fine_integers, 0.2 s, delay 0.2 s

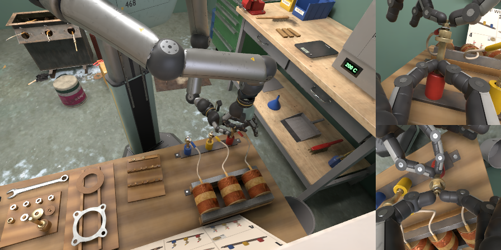R 482 138 121, -3 0 -100, 76 65 -2, 4, tips 0 -13 129, 23 89 139, 0 9 131, -23 85 141. L 462 145 63, 94 -28 19, -30 -95 10, 0, tips 0 7 144, 23 -93 137, 0 -6 148, -23 -93 137. Base. Camera 728 -372 762, -46 44 -77, 67 74 3
48224,13755,12145,-13104,-28232,148,385,0,-1255,12919,2303,8882,13945,0,900,13091,-2303,8533,14135,46190,14504,6334,18271,-1695,21729,0,0,703,14375,2303,-9301,13683,0,-565,14785,-2303,-9294,13659,0,0,0

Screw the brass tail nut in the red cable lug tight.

48159,13905,12303,-10788,-29153,100,818,0,-1546,12906,2303,9066,13833,0,1131,13100,-2303,8726,14013,46841,14149,6457,18248,-1697,21718,27,0,338,14256,2303,-9228,13686,0,749,14264,-2303,-9234,13661,-4,-4,3
